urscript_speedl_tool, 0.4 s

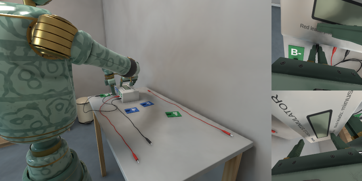R -76 309 1076, -25 73 63, -93 -1 -36, 90. L -181 365 1034, 12 99 5, 36 1 -93, 9. Base. Camera 400, -1 32 95, 100 3 0

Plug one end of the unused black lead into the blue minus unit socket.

speedl(in_tool([0.000, 0.000, 0.000, 0.00, 0.00, 0.00]), a=5) # right
rq_move(45) # right
speedl(in_tool([0.015, 0.000, 0.002, 0.00, 0.00, 0.00]), a=5) # left
rq_move(254) # left
set_base([0.000, 0.000, 0.000])
